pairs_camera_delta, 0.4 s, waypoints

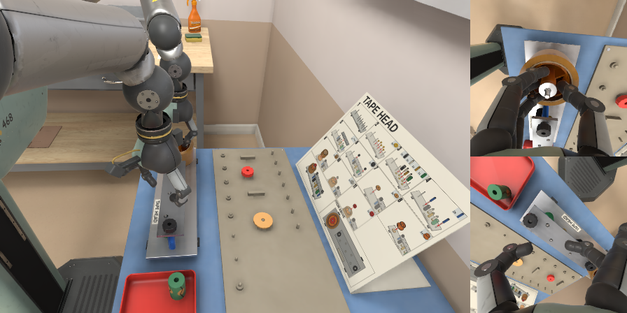R -148 76 585, -6 78 63, -78 -43 45, 47, tips 0 -33 129, 23 103 129, 0 32 130, -23 102 130. L -173 -42 837, -11 78 62, 99 1 17, 28, tips 0 23 145, 23 -8 147, 0 -22 147, -23 -9 147. Base. Camera 583, 7 -77 -63

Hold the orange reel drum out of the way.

R: position x=+0 y=+0 z=+0 grip=+1 thumb thumb_x=+0 thumb_y=+0 thumb_z=+0 index index_x=+0 index_y=+1 index_z=-1 middle middle_x=+0 middle_y=+0 middle_z=+0 ring ring_x=+0 ring_y=+2 ring_z=-1 | L: position x=+3 y=+0 z=+1 grip=-19 thumb thumb_x=+0 thumb_y=-7 thumb_z=+0 index index_x=+0 index_y=+5 index_z=-1 middle middle_x=+0 middle_y=+3 middle_z=+0 ring ring_x=+0 ring_y=+5 ring_z=+0 | base forward=+0 left=+0 turn_left=+0.0
